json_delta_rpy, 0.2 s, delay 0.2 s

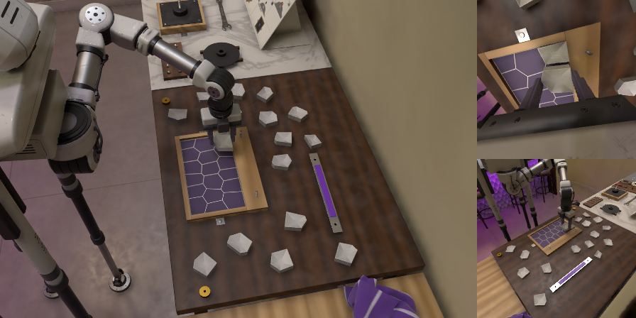R 603 191 60, 0 0 -100, 99 11 0, 55. Base. Camera 574 -752 1154, 5 62 -78, 100 -8 0

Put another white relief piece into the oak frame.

{"arm": {"position": {"x": -0.1, "y": 0.1, "z": -1.3}, "grip": 0.41}}
